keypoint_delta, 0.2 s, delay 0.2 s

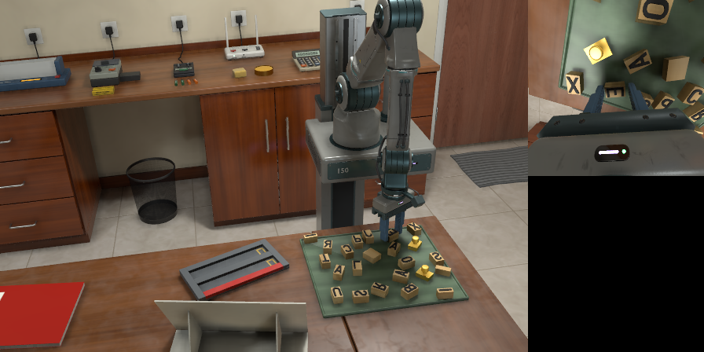R 300 899 1263, 0 100 0, -82 0 -58, 44. Base. Camera 928, -3 49 87, 100 5 0

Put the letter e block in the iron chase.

R500500500484501489516501511 B500500500
